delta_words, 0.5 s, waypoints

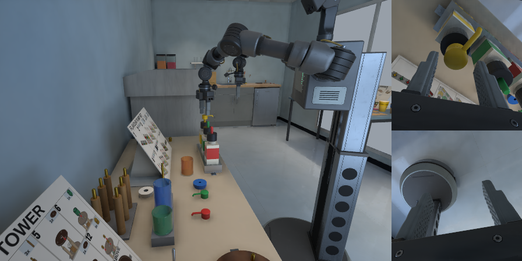R 285 186 1443, 0 100 0, 13 0 99, 64. L 48 243 1149, 0 100 0, 53 0 -85, 47. Base. Camera 486, 0 29 96, 100 1 0

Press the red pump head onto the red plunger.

R right 0 tipaway 0 L left 18 up 12 near 79 ccw 24 open 3 B500500500
